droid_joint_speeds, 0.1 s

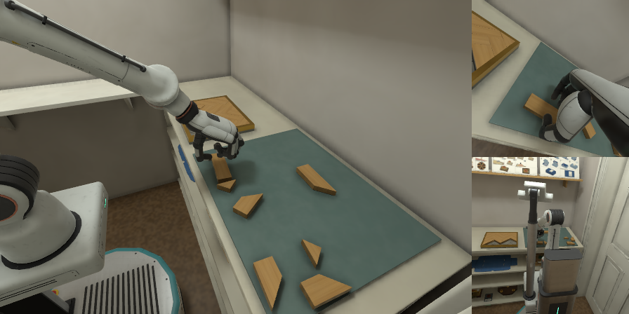R joints -6 -5 129 -31 23 28, 565 42 887, 1 0 -100, 99 -14 1, 26, tips 24 33 155, 23 99 156, 9 62 106, -14 57 94, -30 55 84. Torso joints 404. Base. Camera 398 -493 1326, 31 73 -61, 92 -39 0

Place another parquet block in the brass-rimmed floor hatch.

[0.01, 0.02, 0.01, -0.02, -0.03, 0.04, 0.81, 0.000, 0.000, 0.000, 0.000, 0.000, 0.000, 0.000, 0.000, 0.000, 0.000, 0.000, 0.000, 0.000, 0.000, 0.000, 0.000, 0.000, 0.000, 0.00]
